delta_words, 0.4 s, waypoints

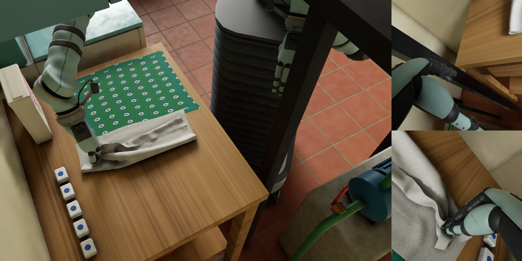R -247 764 447, -4 100 6, 50 7 -86, 0, tips 12 35 106, 18 39 105, 3 42 107. L 207 638 595, 0 100 0, 28 0 96, 81, tips 13 10 103, 18 -89 104, 3 -89 105. Camera 783, 0 83 56, 100 0 0

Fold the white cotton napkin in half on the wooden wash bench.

R right 2 up 17 near 4 cw 3 open 21t501488499i499517501m501513499 L right 0 tipaway 0
